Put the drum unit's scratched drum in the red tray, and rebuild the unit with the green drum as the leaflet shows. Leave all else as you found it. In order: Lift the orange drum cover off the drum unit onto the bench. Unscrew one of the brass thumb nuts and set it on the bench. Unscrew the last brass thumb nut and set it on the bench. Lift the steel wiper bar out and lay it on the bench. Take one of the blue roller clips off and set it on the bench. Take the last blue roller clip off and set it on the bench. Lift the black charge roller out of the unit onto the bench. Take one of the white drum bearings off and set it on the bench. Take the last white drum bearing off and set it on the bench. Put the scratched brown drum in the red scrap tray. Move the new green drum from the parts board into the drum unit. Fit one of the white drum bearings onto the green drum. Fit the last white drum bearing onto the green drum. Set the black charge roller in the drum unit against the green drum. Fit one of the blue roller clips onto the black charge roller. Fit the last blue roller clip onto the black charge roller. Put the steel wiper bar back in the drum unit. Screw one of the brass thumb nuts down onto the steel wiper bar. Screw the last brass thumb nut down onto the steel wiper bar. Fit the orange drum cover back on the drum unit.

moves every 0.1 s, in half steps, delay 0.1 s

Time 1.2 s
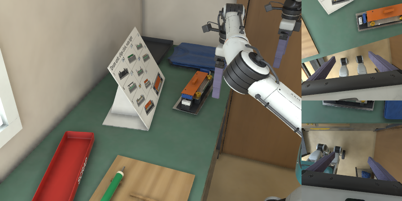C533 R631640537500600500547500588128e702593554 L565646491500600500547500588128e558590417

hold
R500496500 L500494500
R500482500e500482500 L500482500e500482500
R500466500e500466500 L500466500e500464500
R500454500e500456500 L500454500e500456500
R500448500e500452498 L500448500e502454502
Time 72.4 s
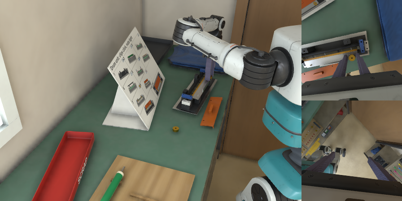C533 R697619546500600500596500527128e758571506 L571683575500600500557500582033e532601512

L500502498498608502500
L500500500500608502500e502498502
L500500500500608500500
L500500500500608500500
L500500500500608500500
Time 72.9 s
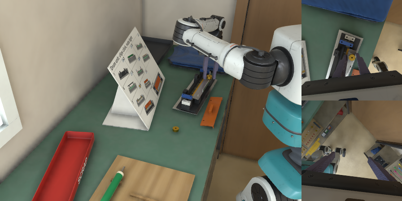C533 R698619546500600500596500527128e758571506 L571683575500600500600500494033e532602512

L500500500500610500500e500500500
L500500500500608500500
L500500502500608502500
L498500500500608502500e500504500
L500500500500608500500
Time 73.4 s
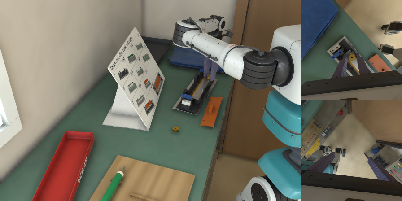C533 R697619546500600500596500527128e758571506 L571683575500600500547500412033e532604512

L500500500500608500500e500498500
L500500500500608500500
L500498500500608500500
L500500500500608500500
L500500500500608500500e498500500
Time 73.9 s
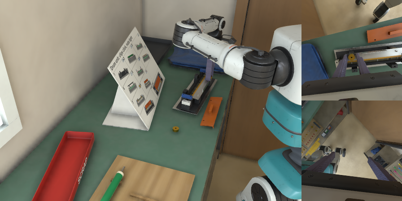C533 R698619546500600500596500527128e758571506 L571683575500600500450500413033e532604512

L500502500500608500500
L500500500500610500500
L500500500500610500500e500500502
L500500500500602500466
L500500500500568500500
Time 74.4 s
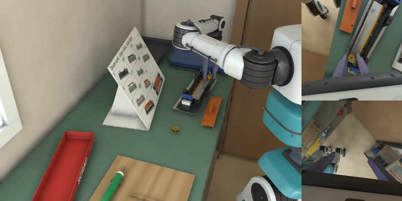C533 R697619546500600500596500527128e758571506 L571683575500600500400500498033e532605512

L500500500500524500500
L500500500500466500500
L498500500500416500500e500494502
L498500500500394500500
L498500500500392502500
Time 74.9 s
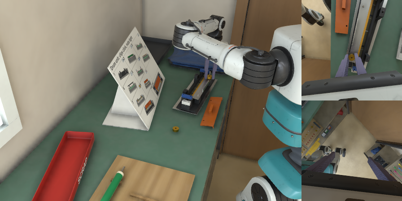C533 R698619546500600500596500527128e758571506 L571683575500600500400500498022e532605512

L498500500500392500500e500496502
L498500500500390500500
L498500500500390500500
Re500500498 L498500500500392500500e502494502
L498500500500392500500
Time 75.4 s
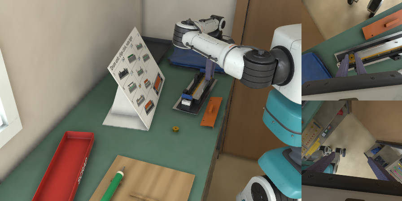C533 R698619546500600500596500527128e758571506 L571683575500600500441500419022e532604512

L498500500500392500500
L498500500500392500500
Re500500498 L498500500500390500500e502492502
L498500500500390500500
L498500500500392500500
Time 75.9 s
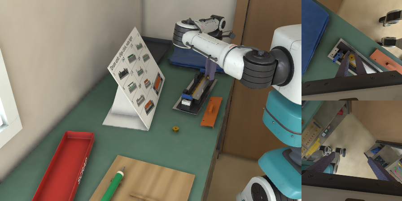C533 R698619546500600500596500527128e758570506 L571683575500600500547500412022e532603512

L498500500500392500500e502494502
L498500500500392500500
L498500500500392500500
L498500500500390500500
L498500500500390500500e502492502
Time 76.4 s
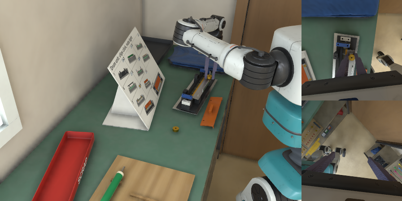C533 R698619546500600500596500527128e758571505 L571683575500600500600500494022e532603512

L498500500500392500500
L498500500500392500500
L498500500500392500500e502494502
L498500500500392500500
L496500501500390500500
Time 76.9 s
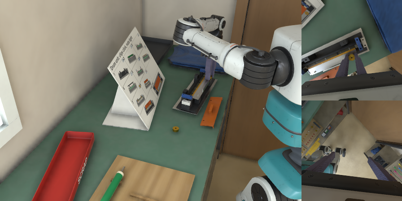C533 R698619546500600500596500527128e758571505 L571683575500600500558500582022e533601513

L496500501500390500500e500494500
L496500501500392500500
L498500500500392500500
L498500500500398500512e500490498
L498500500500430500500
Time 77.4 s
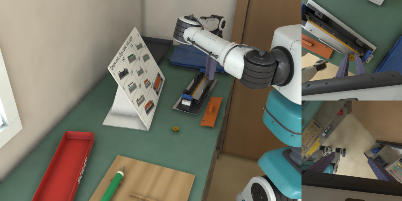C533 R698619546500600500596500527128e758570505 L571683575500600500460500592022e533600513

L496500501500468502500
L498500500500490500500
L502500500500498500500
hold
hold
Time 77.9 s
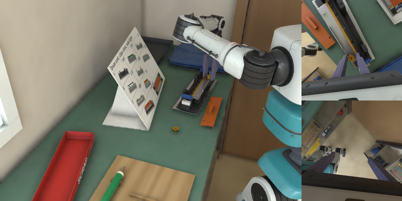C533 R697619546500600500596500527128e758570505 L571683575500600500432500573034e533599513

hold
hold
L502498500500546500500
L500500500500590500500
L500500500500606500500e498504498
L500500500500608500500
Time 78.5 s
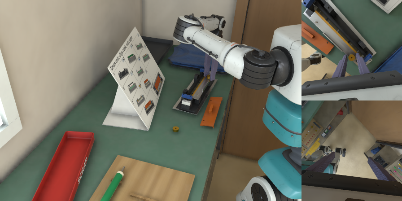C533 R698619546500600500596500527128e758570505 L571683575500600500460500592034e533600513

L500500500500608500500
L500502500500608500500e498504498
L498500500500608500500
L500498500498608500500
L500500500498608502500e502500500
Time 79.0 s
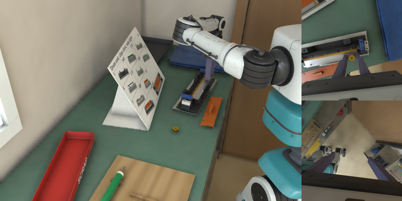C533 R697619546500600500596500527128e758570505 L571683575500600501557500582034e532601512

L500502500500610500500
L500500500500610500500
L500500500500608500500
L500500500500608500500e500500500
L500500500500608500500
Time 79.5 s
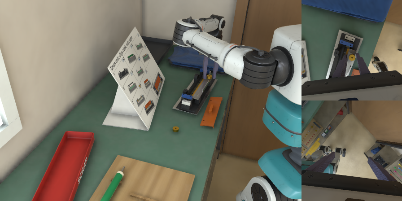C533 R697619546500600500596500527128e758570505 L571683575500600500600500494034e532603512

L500500500500608500500
L500502500500608502500e500504500
Re501506504 L498500500500608502500
L500498500500608500500
L500500500500608500500e500500500
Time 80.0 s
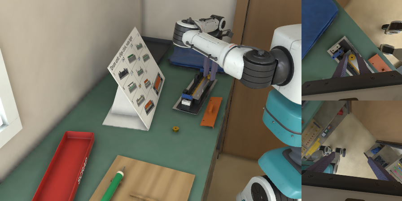C533 R697619546500600500596500527128e758571506 L571683575499600500548500412034e532603512

L500500500500608500500
L500500500500608500500
L500500500500608500500e500500500
L500500502500608500500
L500500502500608500500
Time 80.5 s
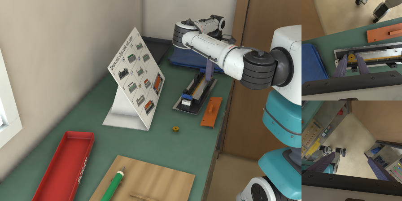C533 R697619546500600500596500527128e758571506 L571683575500600500450500413034e532604512

L500500500500608500500e498502500
L500500498500608500500
L500500500500608500500
L500502500500602500466e498500500
L500500500500570500500
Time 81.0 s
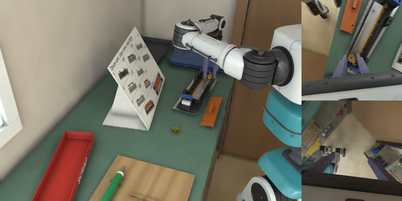C533 R697619546500600500596500527128e758571506 L571683575500600500400500497034e532605512

L500498500500526500500
L500500500500466500500
L498500500500416500500
L498500500500394500500e498496500
L498500500500390500500
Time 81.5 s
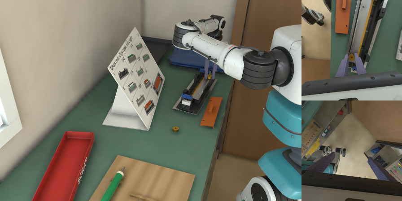C533 R698619546500600500596500527128e758571506 L571683575500600500400500508022e532605512

L498500500500392500500
L498500500500392500500e500496502
L498500500500392500500
L498500500500392500500
Re500500498 L498500500500390500500e500494500
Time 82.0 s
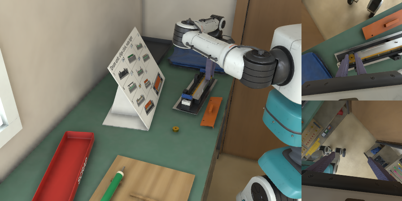C533 R698619546500600500596500527128e758571506 L571683575500600500449500414022e532604512

L498500500500390500500
L498500500500392500500
L498500500500392500500e502494502
L498500500500392500500
L498500500500392500500
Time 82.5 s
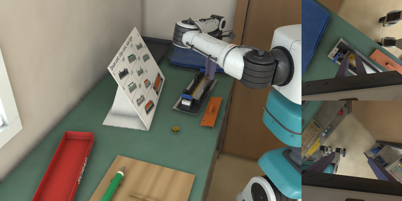C533 R698619546500600500596500527128e758571506 L571683575500600500547500412022e532603512

L498500500500390500500e502494502
L498500500500390500500
L498500500500392500500
L498500500500392500500e502494502
L498500500500392500500
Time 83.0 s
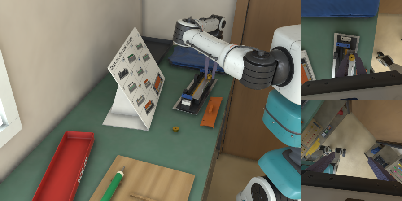C533 R698619546500600500596500527128e758571506 L571683575500600500600500494022e532603512

L498500500500392500500
L498500500500392500500
L498500500500390500500e502492502
L498500500500390500500
L498500500500392500500
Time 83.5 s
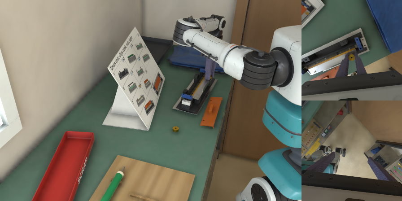C533 R698619546500600500596500527128e758571506 L571683575500600500557500582022e533601512

L498500500500392500500e502492502
L498500500500392500500
L498500500500392500500
L498500500500398500512
L498500500500430500500e502494502
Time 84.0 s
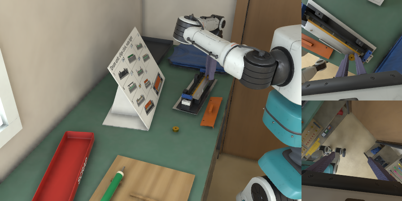C533 R698619546500600500596500527128e758571506 L571683575500600500470500595022e533600513

L498500500500466500500
hold
L500500500500498500500
hold
hold
hold
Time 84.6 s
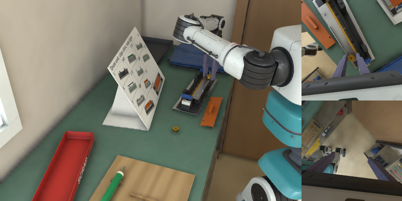C533 R697619546500600500596500527128e758571506 L571683575500600500432500573034e533599512

hold
L502500500500546500500
L502500500500592500500
L500500500500608500500e500500500
L500500500500608500500
L500500500500608500500
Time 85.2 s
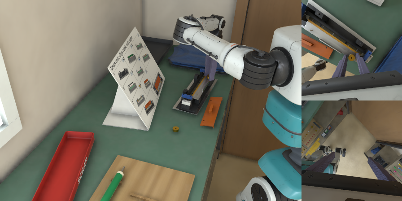C533 R697619546500600500596500527128e758571506 L571683575500600500479500598034e533600512

L500500500500608500500
L498500500500608500500e498502498
L498500500500608500500
L500500500500608502500
L500502500498608502500e502502500
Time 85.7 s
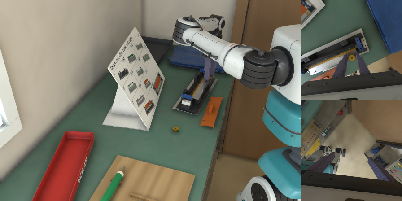C533 R697619546500600500596500527128e758571506 L571683575500600500572500569034e532601512

L500500500498608500500
L500498500500608500500
L500500500500608500500e500502500
L500502500500608500500
L500500500500608500500
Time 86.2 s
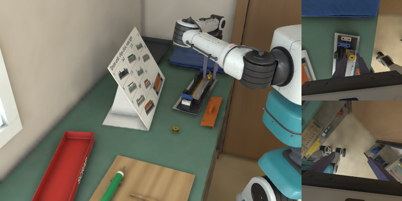C533 R697619546500600500596500527128e758571506 L571683575500600500597500475034e532603512

L500500500500608500500e500500500
L500500500500608502500
L500500500500608502500
L500500500500610500500e500500500
L500500500500608500500
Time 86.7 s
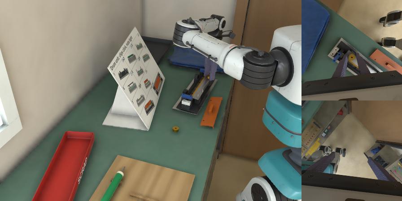C533 R698619546500600500596500527128e758571506 L571683575499600500529500404034e532604512

L500498500500608500500
L500500500500608500500
L498500500500608500500e500502502
L500500500500608500500
L500502500500608500500e498500500
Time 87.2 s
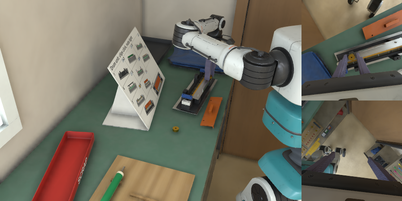C533 R697619546500600500596500527128e758571506 L571683575500600500434500425034e532604512

L500502500500608500500
L500500500500608500500
L500500500500602500466e498500500
L500500500500570500500
L500498500500526500500
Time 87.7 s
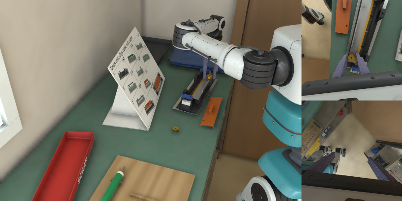C533 R697619546500600500596500527128e758571506 L571683575500600500401500515034e532605512

L500500500500466500500
L496500501500416500500
L498500500500394500500e498496500
L498500500500390502500
L498500500500390502500e500494502
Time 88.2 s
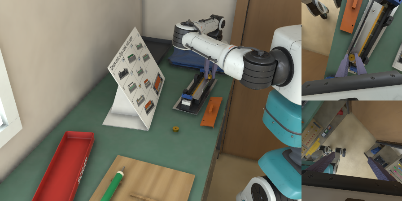C533 R698619546500600500596500527128e758571506 L571683575500600500403500478023e532605512

L498500500500392500500
Re500500498 L498500500500392500500e500494500
L498500500500392500500
L498500500500392500500
L498500500500392500500e502494502
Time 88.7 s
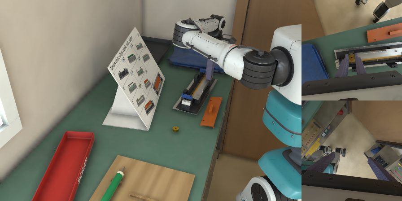C533 R698619546500600500596500527128e758571506 L571683575500600500468500405022e532604512

L498500500500392500500
L498500500500390500500
L498500500500390500500e502494502
L498500500500392500500
L498500502500392500500
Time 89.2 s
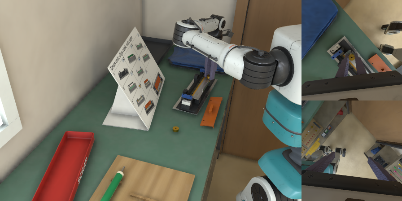C533 R698619546500600500596500527128e758571506 L571683575500600500564500424022e532603512

L498500502500392500500
L498500502500392500500e502496502
L498500502500392500500
L498500502500390500500e500492498
L496500503500390500500
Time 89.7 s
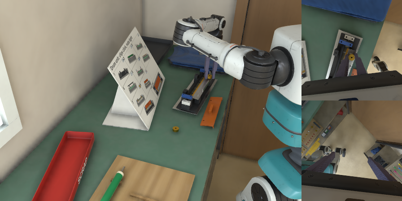C533 R698619546500600500596500527128e758571506 L571683575500600500599500514022e532602512

L496500503500392500500
L496500503500392500500e500490498
L496500503500392500500
L496500501500392502500
L496500501500390502500
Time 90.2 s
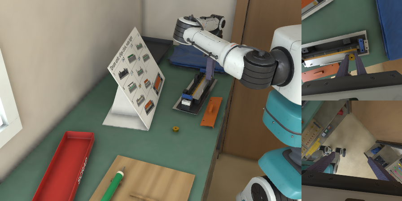C533 R698619546500600500596500527128e758571506 L572683575500600499540500592022e533601513

L496500501500390502500e500492498
L496500501500392502500
L496500501500398502512
L496500501500430502500
L496500501500468502500e502490500
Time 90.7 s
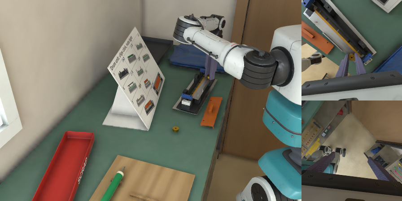C533 R698619546500600500596500527128e758571506 L572682575500600500452500588022e533600513

L496500501500490502500
L500500500500498500500
hold
L502500500
hold
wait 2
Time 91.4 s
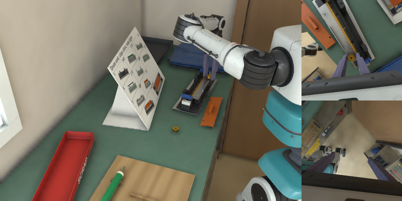C533 R697619546500600500596500527128e758571506 L571683575500600500432500573034e533599513

L500500500500546500500
L500500500500590500500
L500500500500606500500
L500500500500608500500e500500500
L500500498500608500500
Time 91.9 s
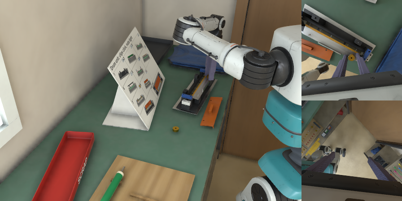C533 R697619546500600500596500527128e758571506 L571682575500600500489500599034e532601512

L500500500500608500500
L500500500500608500500
L498500500500608502500e503504504
L500500500500610502500
L500500500500610500500e503500504
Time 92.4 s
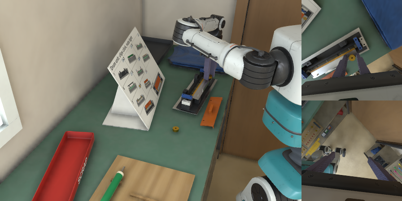C533 R697619546500600500596500527128e758571506 L571682575499600500579500562034e532602512

L500500500498608500500
L500500500500608500500
L500502500500608500500e500500500
L498500500500608500500
L500498500500608500500
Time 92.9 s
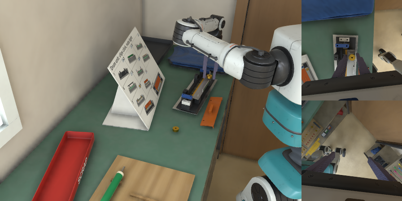C533 R697619546500600500596500527128e758571506 L571683575500600500594500465034e532602512

L500500500500608502500
L500500500500608502500e502500502
L500500500500608500500
L500500500500608500500
L500502500500608500500e500504500
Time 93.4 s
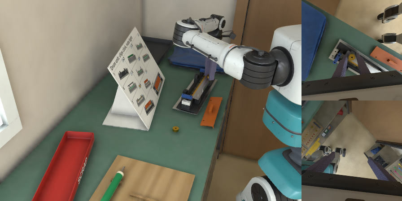C533 R698619546500600500596500527128e758571506 L571682575500600500519500402034e532603512

L500500502500608500500
L500498502500608500500
L500500500500608500500e498500500
L500500498500608500500
L500500500500608500500
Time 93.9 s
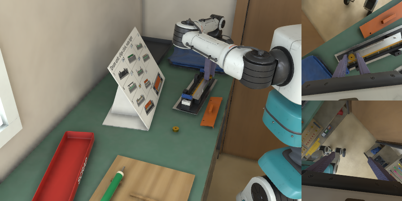C533 R697619546500600500596500527128e758570506 L571682575500600500427500432034e532604512

L500502500500608500500e498500500
L500500500500610500500
L500498500500602500466
L500500500500568500500
hold
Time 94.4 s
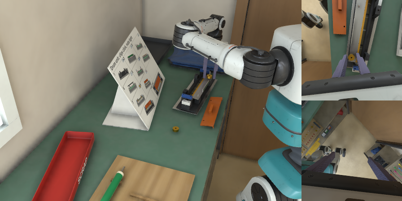C533 R697619546500600500596500527128e758571506 L571682575500600500402500522034e532605512

L500500500500466500500e498494500
L500500500500416500500
L500500500500394500500
L498498500500390500500e498496500
L498498500500390500500
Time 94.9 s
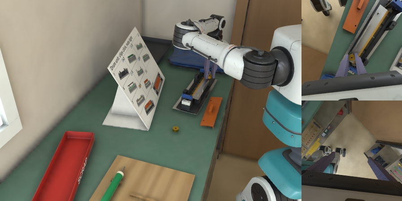C533 R698619546500600500596500527128e758571506 L571683575500600500406500467022e532605512

Re498500500 L498498500500390500500e500492500
L498498500500390500500
L498498500500390502500
L498498500500390502500e500494498
L498498500500392500500
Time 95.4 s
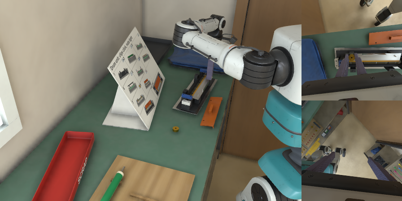C533 R697619546500600500596500527128e758571506 L571682575500600500480500402022e532604512

L498498500500392500500
L498498500500390500500e502494502
L498498500500390500500
L498498500500390500500
L498498500500390500500e502490502
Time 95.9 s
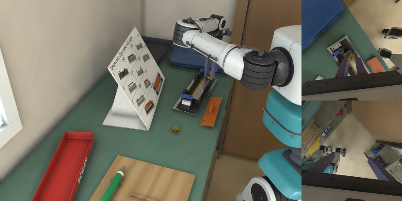C533 R698619546500600500596500527128e758571506 L571682575500600500573500432022e532603512

L498498500500390500500
L498498500500390500500
L498498500500390500500
L498498500500390500500e502492502
L498496500500390500500
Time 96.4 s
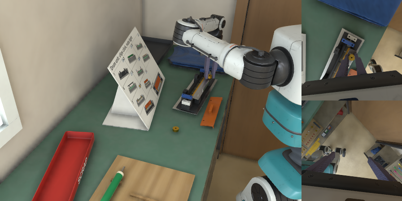C533 R698619546500600500596500527128e758571506 L571682575500600500598500518022e532602512

L498496500500390500500
L498496500500392500500
L498498500500392500500e502492502
L498500500500390500500
L498500500500390500500
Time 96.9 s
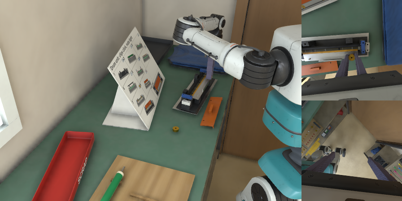C533 R698619546500600500596500527128e758570506 L571682575500600500526500597022e532601512

L498500500500390500500e502492502
L498500500500390502500
L498500500500398502500
L498500500500438502500
L498500500500478500500
